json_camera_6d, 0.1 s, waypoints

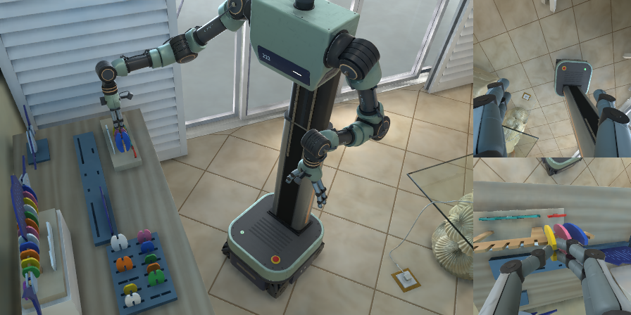R -492 -138 1764, 4 82 57, 40 51 -76, 0, tips 0 -6 144, 12 11 147, -12 11 147. L 243 119 1506, -3 70 72, -72 -51 47, 126, tips 0 75 145, 12 -74 147, -12 -74 147. Base. Camera 1375, 3 -70 -72
{"right": {"position": [-0.492, -0.138, 1.764], "rotation": [0.915, -0.258, 0.310, 0.401, 0.508, -0.763], "gripper": 0.000, "thumb": [0.000, -0.006, 0.144], "index": [0.012, 0.011, 0.147], "middle": [-0.012, 0.011, 0.147]}, "left": {"position": [0.243, 0.119, 1.506], "rotation": [-0.694, 0.504, -0.514, -0.719, -0.511, 0.470], "gripper": 0.126, "thumb": [0.000, 0.075, 0.145], "index": [0.012, -0.074, 0.147], "middle": [-0.012, -0.074, 0.147]}, "base": [0.000, 0.000, 0.000]}

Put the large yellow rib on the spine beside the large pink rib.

{"right": {"position": [-0.492, -0.138, 1.763], "rotation": [0.915, -0.259, 0.308, 0.401, 0.515, -0.758], "gripper": 0.000, "thumb": [0.000, 0.001, 0.140], "index": [0.012, 0.001, 0.143], "middle": [-0.012, 0.002, 0.144]}, "left": {"position": [0.243, 0.120, 1.506], "rotation": [-0.694, 0.504, -0.514, -0.719, -0.512, 0.469], "gripper": 0.126, "thumb": [0.000, 0.075, 0.145], "index": [0.012, -0.074, 0.147], "middle": [-0.012, -0.074, 0.147]}, "base": [-0.001, -0.001, -0.001]}
